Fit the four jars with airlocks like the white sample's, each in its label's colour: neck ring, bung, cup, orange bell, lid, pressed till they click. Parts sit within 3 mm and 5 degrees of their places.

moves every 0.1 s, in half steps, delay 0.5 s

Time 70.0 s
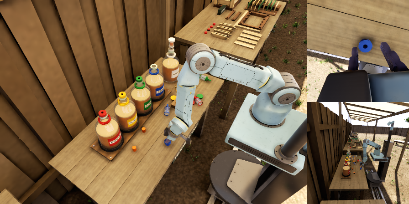C547 R510748405466594506515499599049e541620420

R503534497
R500528500497500501472
R499518502
R501506503500500500500
R502500501
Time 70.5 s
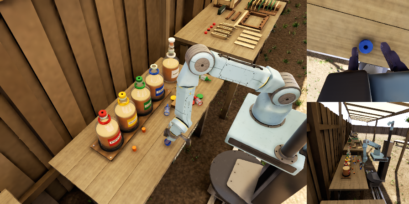C547 R510749404466594506515499599050e541623420

hold
hold
R500498500
R500488500
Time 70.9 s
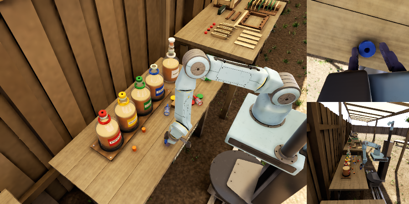C547 R511755404466594505515500599042e538629422

R500476504
R500462517
R500452534500502500500
R499438553500504500500
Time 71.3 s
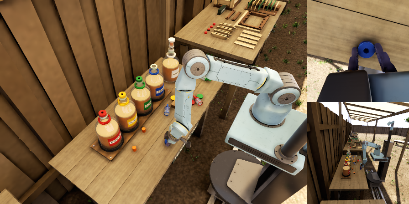C547 R511755405466594505515500599036e538629422

R498430568500504500500
R496426576500506500500
R494428577500506500500
R492430581501506498500
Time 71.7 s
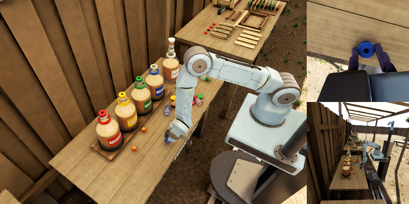C547 R511751406466594505515500599036e540624422

R490432582501508498500
R488434581500508500500
R487436583500508500500
R486438587500508500500
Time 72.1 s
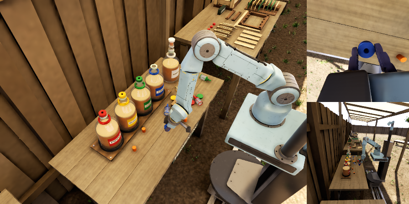C547 R510736420466594506519500598036e548610429

R485440584500508500500
R481440587500508500500
R481442589500508500500
R480446591500508500500e506494502
